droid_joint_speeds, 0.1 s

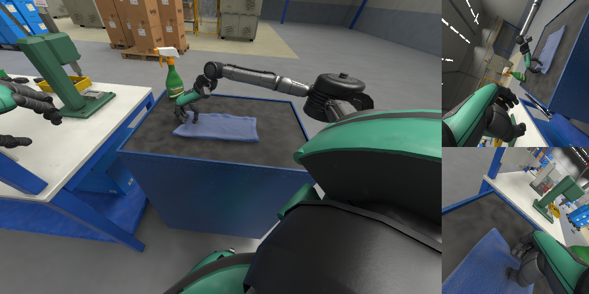R joints 83 65 -81 89 101 -55 -28, 554 -280 18, 1 -1 -100, 68 73 0, 27, tips 14 24 124, 21 65 125, 4 66 125, -12 66 122, -27 70 110. L joints 133 60 -116 126 85 -29 0, 476 67 193, 50 -12 -86, -31 90 -31, 41, tips 15 -19 124, 21 -74 125, 4 -75 125, -13 -75 122, -28 -77 109. Torso joints 289. Camera 97 -52 385, 51 -47 -72, -63 -77 5

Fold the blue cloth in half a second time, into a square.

[-0.01, 0.04, 0.01, 0.03, 0.01, 0.00, -0.02, 0.81, 0.000, 0.014, 0.000, 0.000, -0.012, -0.002, 0.000, -0.014, 0.004, 0.000, -0.017, 0.000, 0.000, -0.019, 0.000, 0.00, 0.00, 0.00, 0.00, 0.00, 0.00, 0.00, 0.57, 0.000, 0.000, 0.000, 0.000, 0.000, 0.000, 0.000, 0.000, 0.000, 0.000, 0.000, 0.000, 0.000, 0.000, 0.000, 0.000]
